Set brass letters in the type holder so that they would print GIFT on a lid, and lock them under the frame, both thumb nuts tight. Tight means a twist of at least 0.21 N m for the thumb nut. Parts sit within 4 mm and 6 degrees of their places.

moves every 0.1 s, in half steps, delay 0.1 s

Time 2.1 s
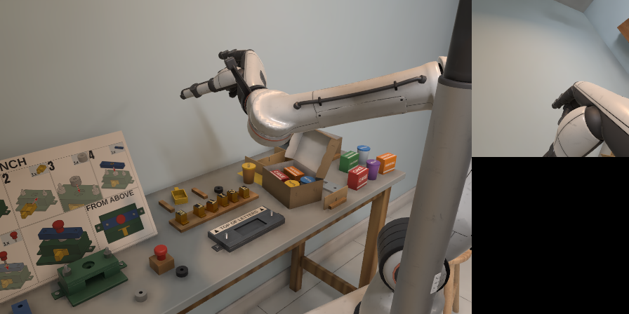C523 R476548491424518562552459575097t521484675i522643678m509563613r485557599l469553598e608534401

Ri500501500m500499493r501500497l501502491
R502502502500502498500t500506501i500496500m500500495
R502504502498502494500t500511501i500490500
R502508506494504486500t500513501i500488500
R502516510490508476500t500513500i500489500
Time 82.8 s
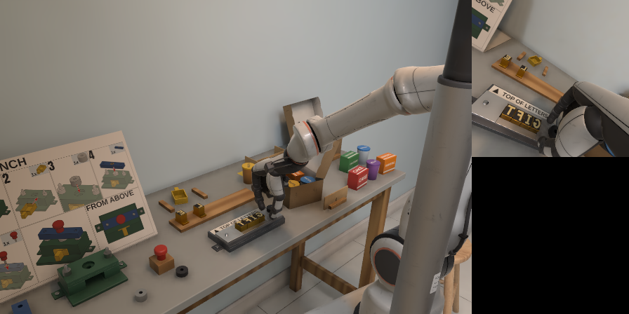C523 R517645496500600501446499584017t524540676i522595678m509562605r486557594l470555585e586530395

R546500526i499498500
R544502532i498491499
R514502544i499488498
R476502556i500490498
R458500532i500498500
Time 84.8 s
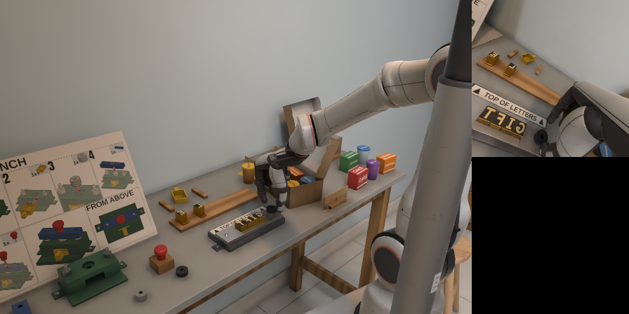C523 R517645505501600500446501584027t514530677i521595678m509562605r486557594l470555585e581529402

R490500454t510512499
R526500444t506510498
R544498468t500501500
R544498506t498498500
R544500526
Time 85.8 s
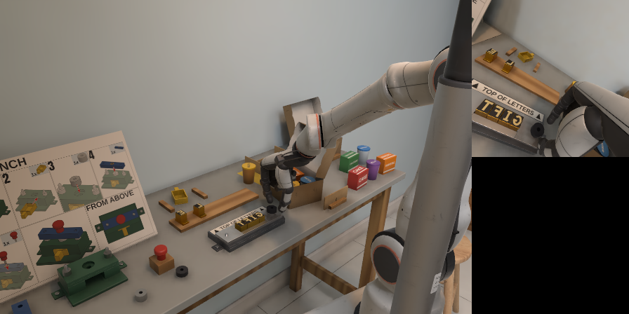C523 R521645507500600500446500584019t521537676i521593677m509562605r486557594l470555585e581529400

R456498474
R460500468t508507500i500501500
R490500454t509512499
R526500444t506510499
R544498468t500502500
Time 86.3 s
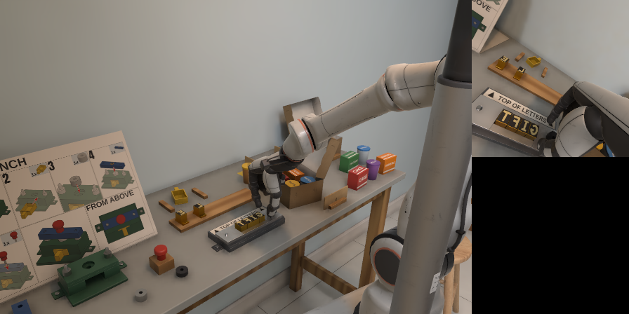C523 R514645498501600500446500584018t523539676i522594678m509562605r486557594l470555585e584529399

R540498508t498498500
R518500530i499499500
R500504534
R494502522i499494499
hold
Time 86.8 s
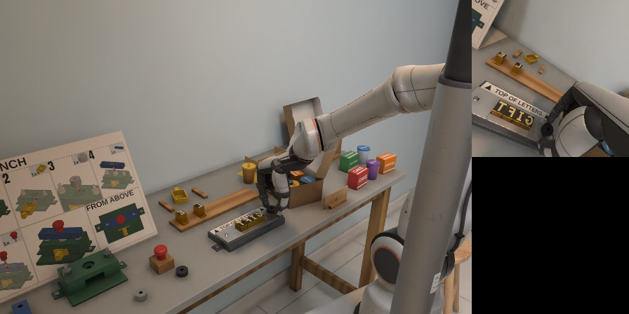C523 R519645501500600500446500584020t522538676i522596678m509562605r486557594l470555585e584530396

Ri500499500
hold
R506500500
R528502496
R546502498
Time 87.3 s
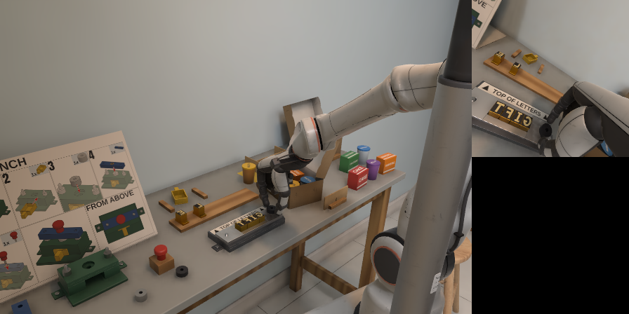C523 R520645501500600500446500584019t522538676i522595678m509562605r486557594l470555585e584529397

R520502526
R478500550
R456500532
R456500494500500500500
R456498472
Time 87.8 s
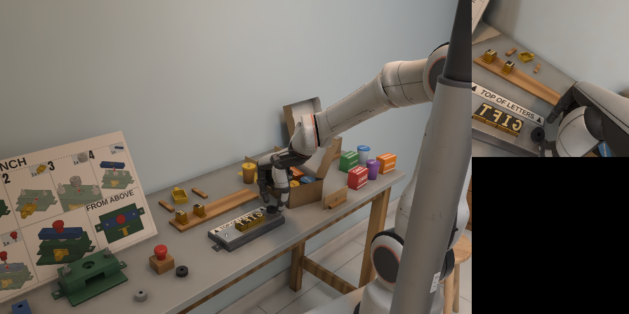C523 R519645507501600500446501584024t515534676i522595678m509562605r486557594l470555585e581529402

R460498466t509507500
R488500454t511512500
R524500444t506511499
R544498468t500502500
R544498506t498498500
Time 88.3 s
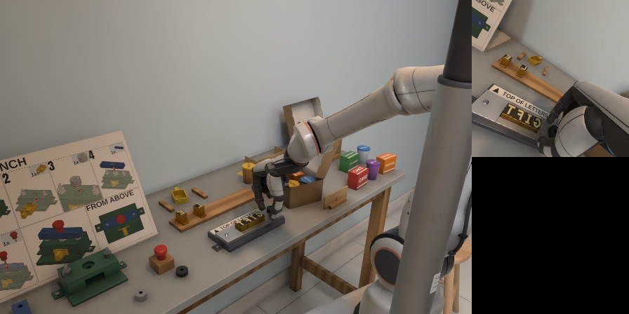C523 R517645496500600501446499584017t524541676i522595678m509562605r486557594l470555585e586530395

R544502526t497497500
R544502532i499491498
R514502546i499488498
R476500556i500490498
R458500530i500498500
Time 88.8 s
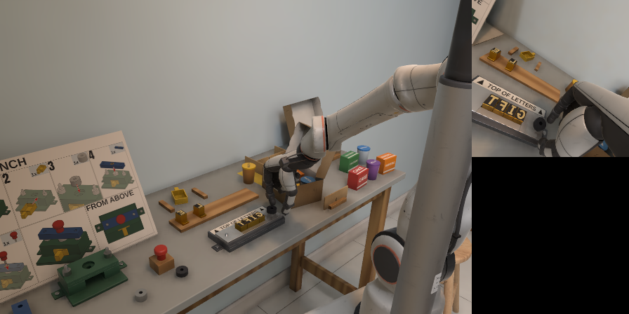C523 R523645505499600500446500584019t521538676i521594678m509562605r486557594l470555585e583529396

R456500492i500501500
R456498472t503502500i500502501
R460500468t509507500
R490500454t511511499i500501500
R526500444t507510499
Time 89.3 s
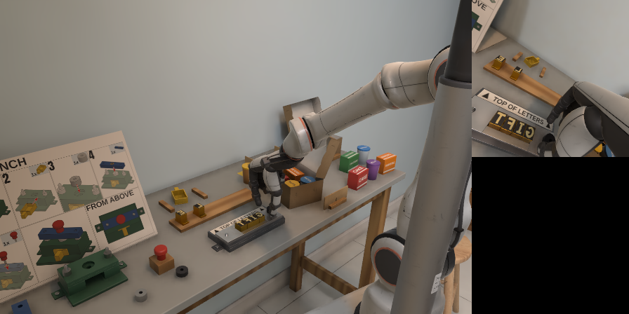C523 R513645502501600500446500584022t521535677i522595678m509562605r486557594l470555585e582529401

R544498468t501502500
R544500506t498499500
R544502526t497498500
R544502532i499492499
R512502544t499499500i499488498
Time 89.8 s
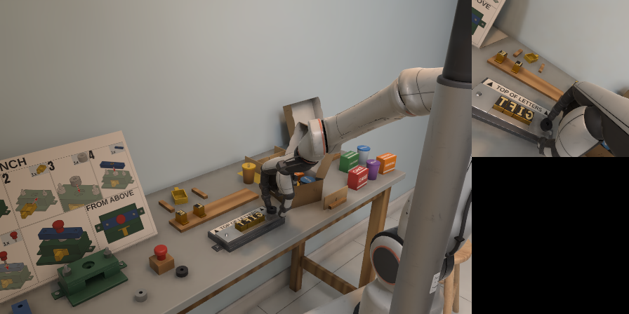C523 R523645499499600501446499584023t522539676i521603679m509562605r486557594l470555585e585530393

R476502556i500490498
R458500532i500498500
R458500494i500501500
R456498474i500502501
R460498468t508507500
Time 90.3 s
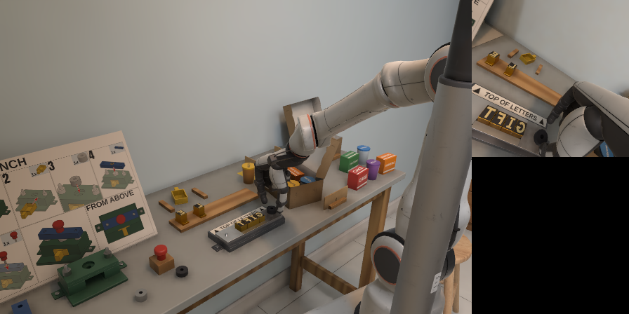C523 R517645505501600499446501584027t515530677i522594678m509562605r486557594l470555585e581529402

R490500454t509512499
R526500444t505510499
R544498468t500502500
R544498506t498498500
R544502528i499498499
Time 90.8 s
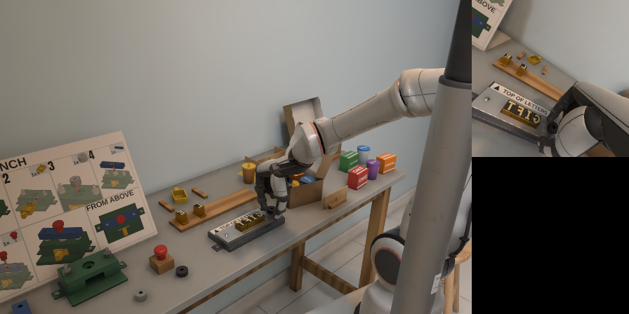C523 R519645496499600501446499584019t523540676i523600679m509562605r486557594l470555585e587530393

R544504532i499492498
R514504546i499489498
R476502556i500490498
R458500532i500498500
R456498494i500501500
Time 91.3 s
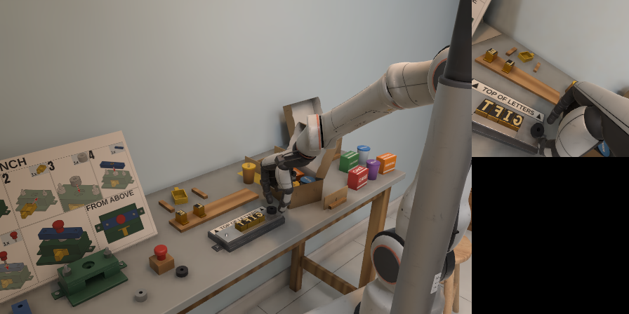C523 R521646507500600500446500584019t521537676i521593677m509562605r486557594l470555585e581529400

R456498474t503503500
R460500468t509507500i500501500
R490500452t512511500
R524502442t511512499
R544500470t501502500
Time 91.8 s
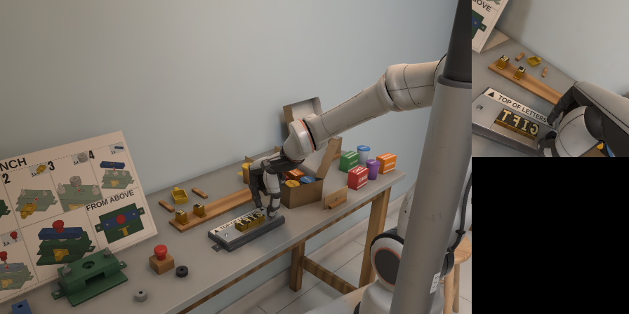C523 R514645498501600500446500584018t523539677i522594678m509562605r486557594l470555585e583529399

R544500506t497498500
R544500526
R548504536i498498500
R518512548i497498500
R478510558
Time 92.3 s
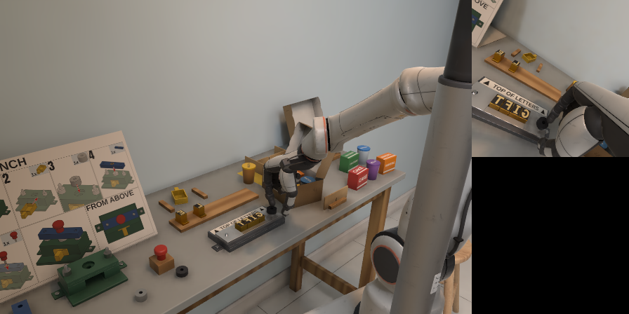C523 R524645501499600501446499584020t521538677i522595678m509562605r486557594l470555585e585530392

R458502534i499499500
R458498494
R458496474
R460500466t510505500
R488502448t516507501
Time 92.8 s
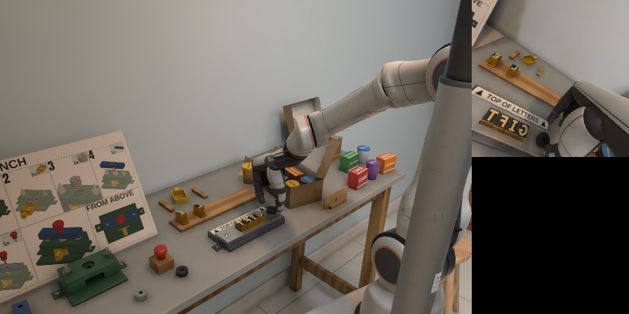C523 R515645505501600500445500584025t504532676i521595678m509562605r486557594l470555585e581529402

R522506438t519510500i501500500
R542502468t507504500m499500500
R540498506t500499500
R516500530
R502502538t497498500i497497499m501500500
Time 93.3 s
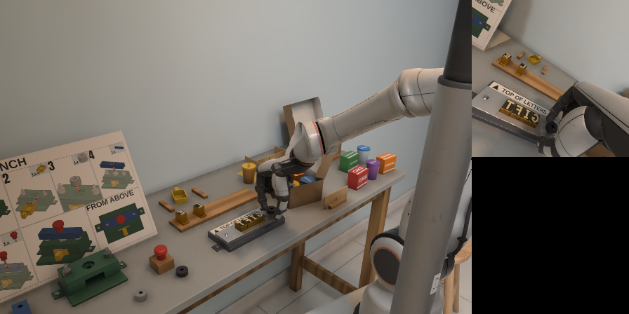C523 R519645497499600501445499584019t524539677i524597679m508562605r486557594l470555585e586530393

R500504528i496499500
hold
Ri499500500
hold
Rt500503500i501496500
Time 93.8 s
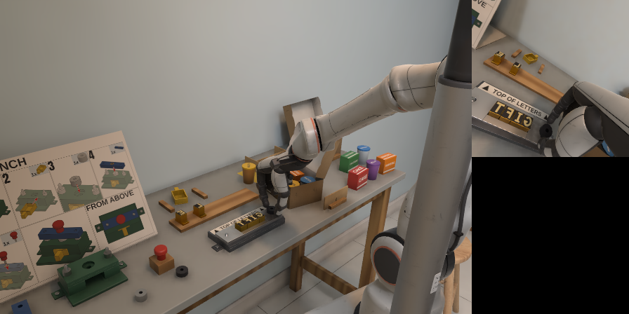C523 R519646501500600500446500584019t522538677i521595678m509562605r486557594l470555585e583529397

R500500500t500505500i501494500
R500502500
Rt500504500i500494500
R502502500t499504500i500494500
Rt500509498i501490497m500500499r500500498l500500499
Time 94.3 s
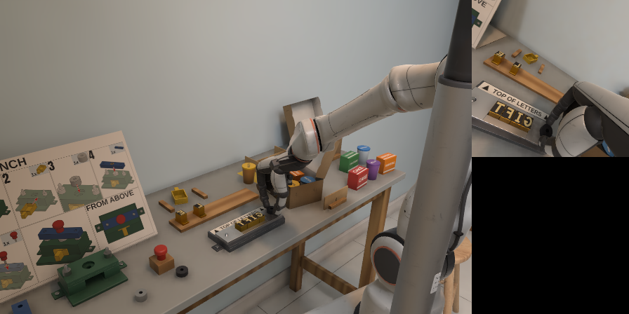C523 R519646501500600500446500584012t522543677i522589679m509562605r486557594l470555585e583529398

Rt501520494i503480493m500499495r500500496l500500496
R502502498500506500500t503529489i505472488r500500496l501500496
R502500498500512500500t503528490m500500495r500500496l501501496
R500500498500518500500t503529490i505470489m500500495r500500496l501501496
R500500500500524500500r500501496
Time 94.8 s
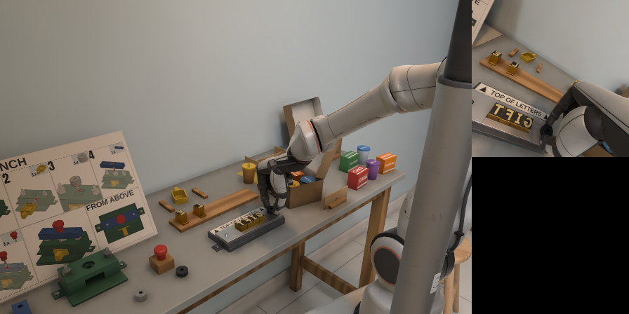C523 R519646501500600500451500587008t520545676i522588678m509562599r486557589l470556580e583529397

R502500500500526500500t506529490m500500496r500501496l500501497
R502500500500530500500m500500496r500501496l500501497
R502500500500534500500
R504500500500536500500t509529491m500500496r500501496l500501497
R504500500500544500500
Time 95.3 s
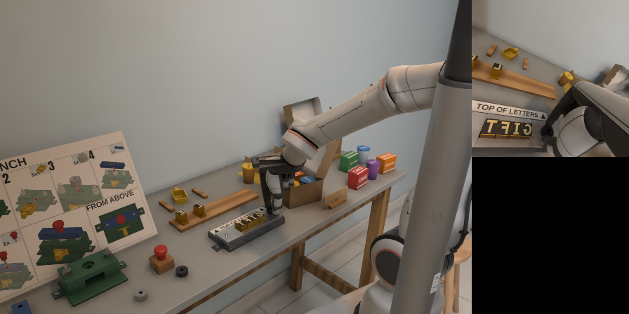C523 R518646501499600500476500597008t517545676i522588678m510562593r486558583l470558575e585529398

R504500500500550500500t510529491i505470489m500501497r499501497l500501498
R504500500500542498500
R504500500500528498500t512530490i505471489m499502498r499502499l500501499
R506500500500522498500
R506500498500520500500t514530490r500502499
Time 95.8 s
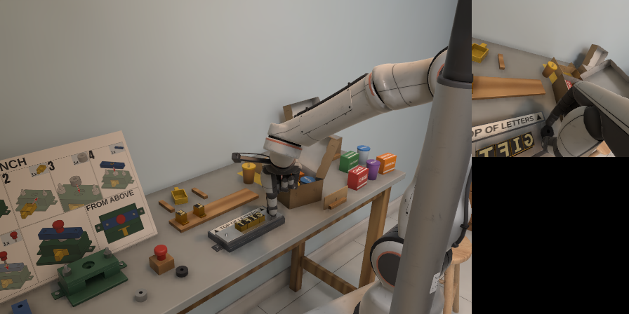C523 R518646502499600501509499600010t515544676i523587678m509564589r485560580l469559572e582529403

R506500498498520500500
R502498500500498500500t515530490
hold
Rt516531489
hold
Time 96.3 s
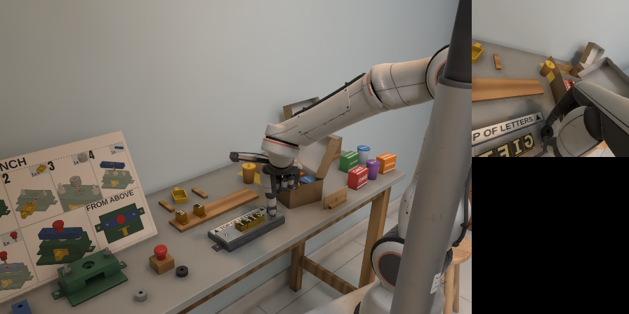C523 R518646502500600501512499599010t516544676i523587678m509564589r486561579l469560572e582529404

hold
R502498500500490500500t514526492i503476492
R502498500500476500500t506511498i501490497
R502498500502472500500t499500500i500501500
R502498500502474500500t499499500
R502496500500480502500t499499500i500502500
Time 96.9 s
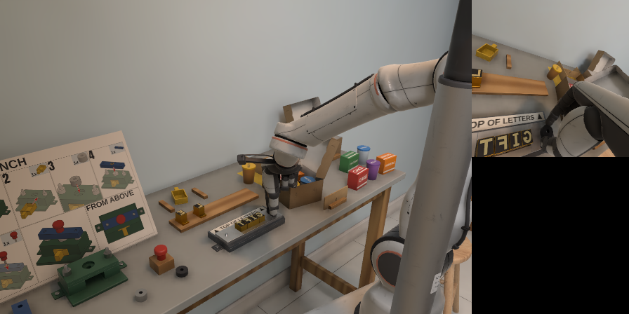C523 R518646502500600501495499600012t517543677i523589678m509564589r486561579l469560572e584529402

R500496500500486502500t499498500i500502500
R498488498t500496500i500504500m500500501r500500501l500500501
R492478490500500500500t502491500i499509500m500500503r500496504l500499502
R474474474500506500500t504489500i499512500m500498510r500497509l501497507
R456478454500510500500m500499508r500499506l501498505
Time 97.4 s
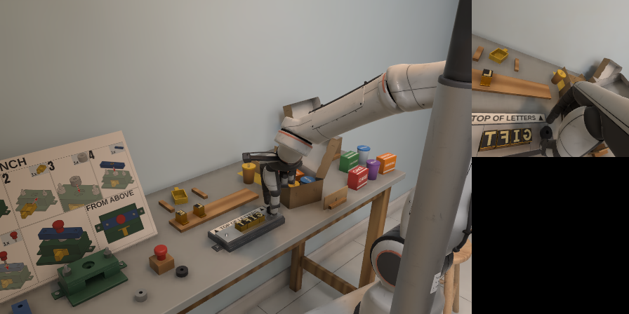C523 R517642500499600501487499599023t517536677i522596678m509564591r486558582l468559574e586529399

R436488432498516500500t503496500m500500509r500500504l501498507
R421496416498520500500i499501500m500499508r500500503l501499506
R411502409498520500500m500498506l501498504
R407502407496520500500m500500503r500500503l501500502
R407502407496522500500m500500501r500500503l501500502
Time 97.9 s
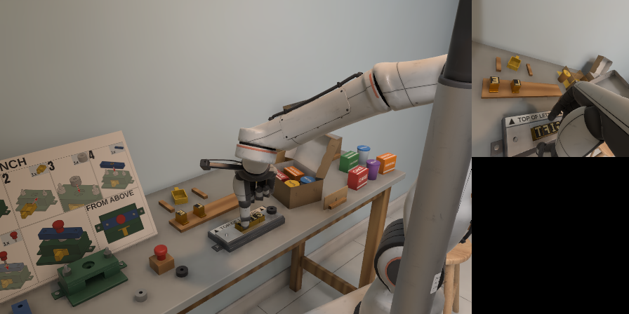C523 R497640480499600502504498600031t521530677i521604678m509561604r486558590l469555583e585529404

R407502405496522500500r500500503
R405502403494520500500m500500501r500500503
R407502403494520500500
R413510411494520502500
R424520420496518502500
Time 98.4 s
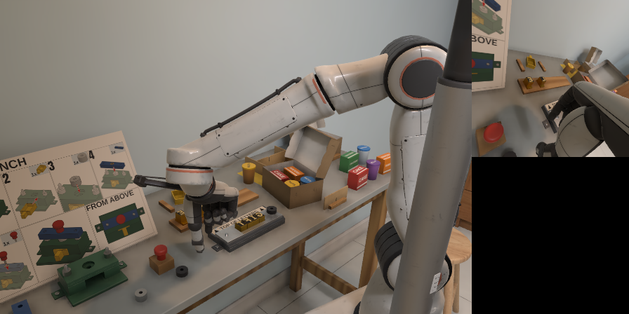C523 R472640454500600502524498597032t521530677i521604678m509561605r486557594l470555585e563529411

R448526444496512500500
R466526464496508500500
R486514486
hold
R502500500
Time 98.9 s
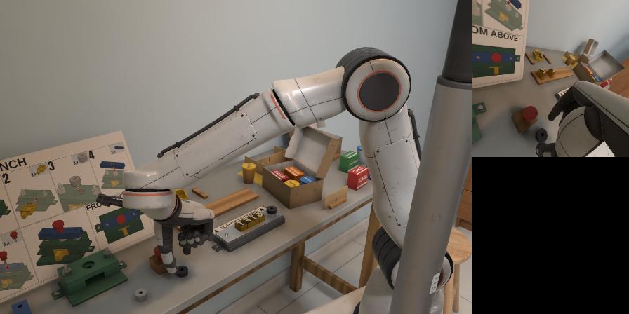C523 R461646443501600501533499594032t521530677i521604678m509561605r486557594l470555585e547534409

hold
Rt500502500i500496500
R502506500t500505500i500493500
R504514498t500505500i500493500
R504522498500498502500t500505500i500493499
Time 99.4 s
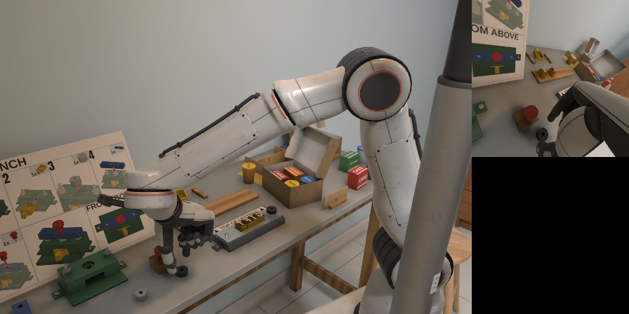C523 R461647443500600500533500595026t521533677i521599679m509562605r486557594l470555585e547534409

R504526498t500504500i500493499
R504522500t500504500i500494500
R502516500t500504500i500496500
R502508500t500504500i500495500
Rt500505500i500494500
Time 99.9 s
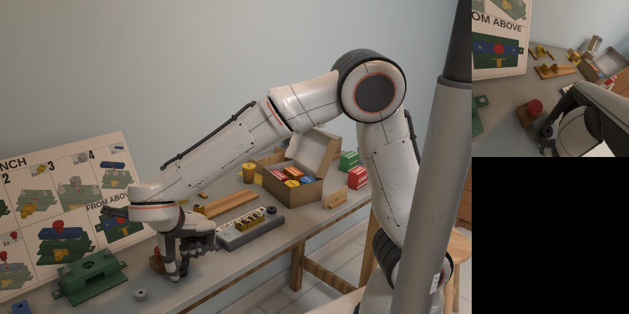C523 R461653442499600500532500595016t521539677i522591678m509562605r486557594l470555585e545534409

Rt500505500
Rt500502499i500498499
Rt500507498i501493497m500500498r500500498l500500498
Rt501512497i502487496m500499495r500500496l501500496
Rt501515496i502486496m500499495r500500496
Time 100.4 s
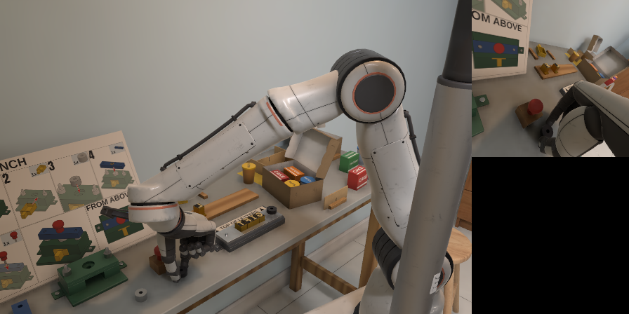C523 R461653442499600500532500595012t521541676i522587678m509562604r486557593l470556584e545535409

Rt501515496m500500495r500500496l501501496
Rt501516496i502486496m500500495r500500496l501501496
R502498500500498500500t501515496r500500496
R506486506500494500500m500500496r500501496l500501497
R512470512500486500500m500500496r500501496l500501497
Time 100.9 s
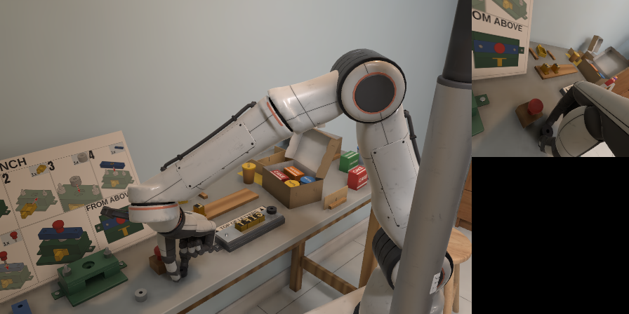C523 R461653442499600500531500595010t522543676i522586678m509562597r486557586l471557578e545534409

R524456528500468500500
R538450546500446500500m500500496r499501496l500501497
R548464558500432502500
R554486562502424502500m500501497r499501497l500501498
R552498562502424500500m500502498r500502498
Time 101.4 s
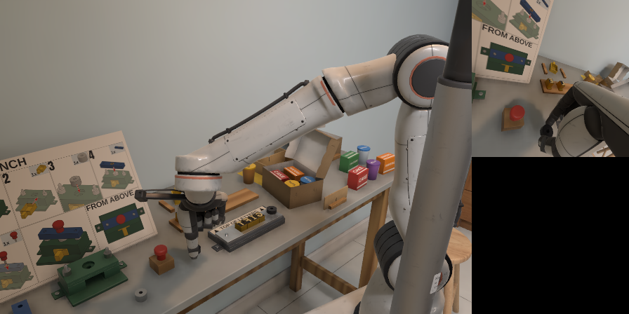C523 R470643453500600499486501599010t522543676i522586678m509562591r486559581l469558574e566529410

R548498554502434502500
R540498546502444502500
R532498536502458502500
R526498532502464502500
R522498526502472502500
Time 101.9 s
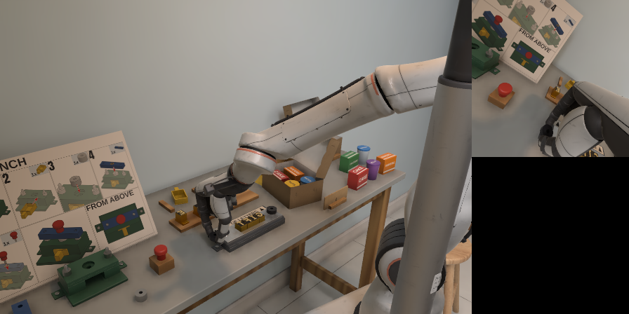C523 R480643466500600499436501577011t522543676i522586678m510564589r486560580l469559573e586529405

R520498522500476500500
R518498520500476500500
R516498520502478502500
R516500520502480500500
R514500516500482500500
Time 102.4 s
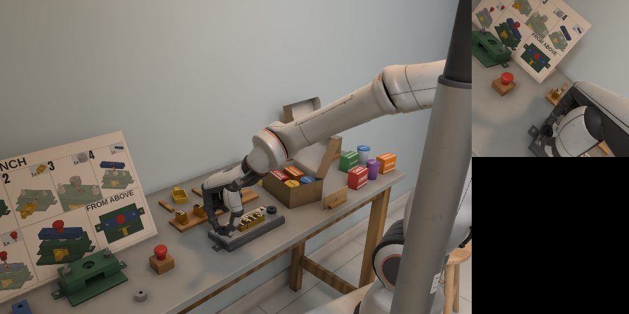C523 R485643471499600500420500560011t522543676i522586678m510564589r486560580l469559573e588529401

R510498512500486500500
R506498508500492500500
hold
R502500500
hold
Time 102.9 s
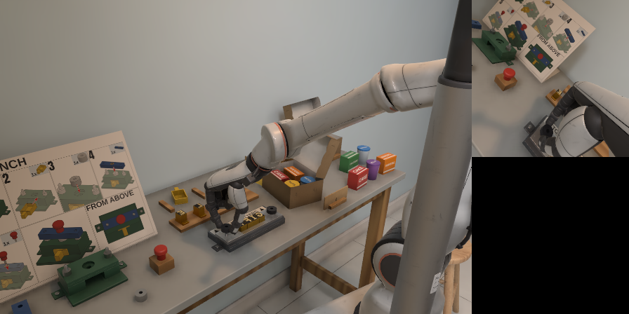C523 R487643473500600499415500553011t522543676i522586678m510564589r486560580l469559573e586529401

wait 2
R500502498
R500506498
R502508500
R502510500
R502510500
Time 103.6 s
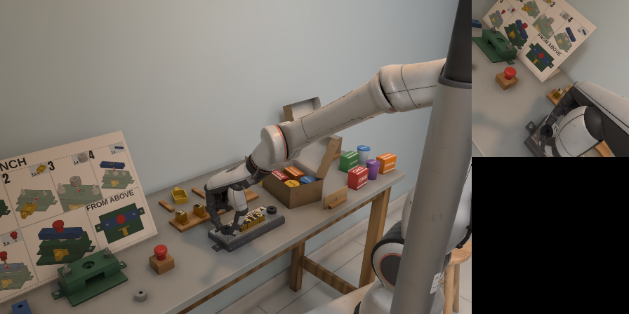C523 R487645473500600500415500553011t522543676i522586678m510564589r486560580l469559573e586529401

R502510500
R502498500
hold
hold
hold
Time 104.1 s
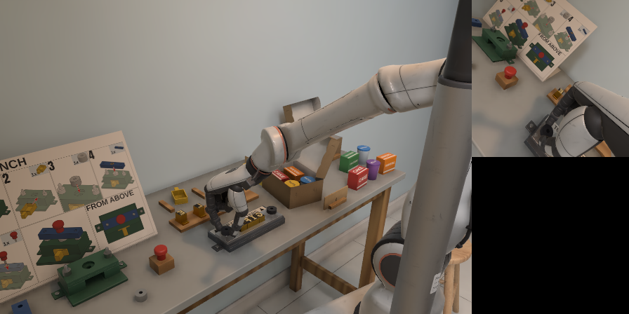C523 R486645473499600500415500553011t522543676i522587678m510564589r486560580l469559573e585529402

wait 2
R502500500500510500500
R502502500500520500500
R502502500500524500500
R502502500500526500500
R502502500500528500500
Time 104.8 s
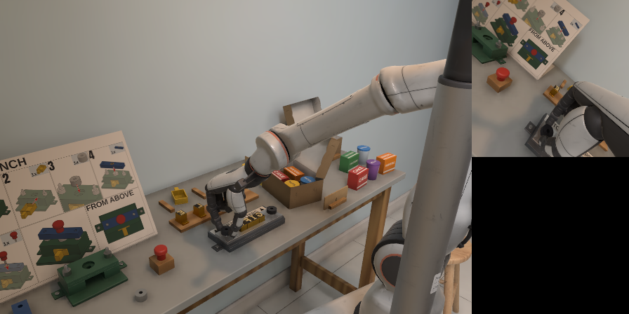C523 R487645473499600499424500565011t521543676i522587678m510564589r486560580l469559573e586529402

R502502500500528498500
R502502500500530498500
R502502500500532500500
R502498500500522500500
R502496500
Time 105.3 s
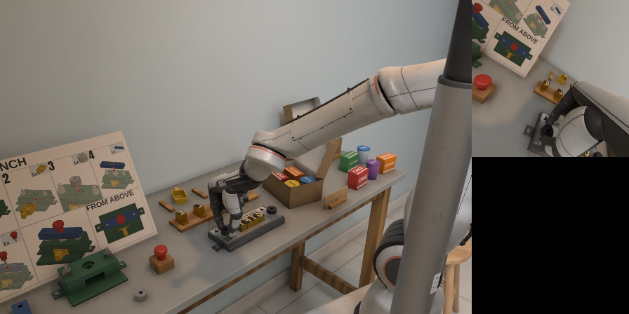C523 R487645473499600499444500583011t521543676i522587678m510564589r486560580l469559573e587529403

R502496500500502498500
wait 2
Rt501511497i502488496
R502498500t500504499i501495499
R502498498t500499500i500501500
Rt500499500
R504498498502500500500t500498500i499501500
